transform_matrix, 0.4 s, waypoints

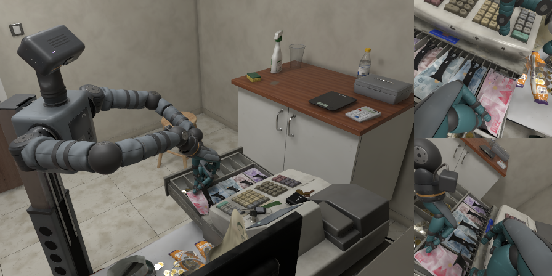R 519 44 228, 0 0 -100, 74 67 0, 30, tips 15 16 124, 15 78 126, 6 43 74, -10 40 66, -21 39 60. L 462 106 97, -39 -58 -71, -91 17 37, 0, tips 6 -45 124, 18 -43 123, 6 -45 63, -10 -43 56, -22 -42 51. Camera 696 -899 922, -15 85 -50, 99 15 -4
right matrix: -0.670 0.742 0.001 0.519 0.742 0.670 -0.002 0.044 -0.002 -0.001 -1.000 0.228; gripper: 0.030; thumb: 0.015 0.016 0.124; index: 0.015 0.078 0.126; middle: 0.006 0.043 0.074; ring: -0.010 0.040 0.066; little: -0.021 0.039 0.060
left matrix: 0.092 -0.915 -0.394 0.462 -0.793 0.172 -0.584 0.106 0.602 0.366 -0.710 0.097; gripper: 0.000; thumb: 0.006 -0.045 0.124; index: 0.018 -0.043 0.123; middle: 0.006 -0.045 0.063; ring: -0.010 -0.043 0.056; little: -0.022 -0.042 0.051

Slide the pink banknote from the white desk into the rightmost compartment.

right matrix: -0.670 0.742 0.002 0.519 0.742 0.670 -0.002 0.044 -0.002 0.000 -1.000 0.228; thumb: 0.015 0.015 0.125; little: -0.021 0.039 0.059
left matrix: 0.168 -0.927 -0.336 0.458 -0.780 0.083 -0.620 0.113 0.602 0.367 -0.709 0.112; thumb: 0.016 -0.054 0.122; index: 0.018 -0.041 0.122; middle: 0.006 -0.044 0.064; ring: -0.010 -0.043 0.057; little: -0.021 -0.041 0.052
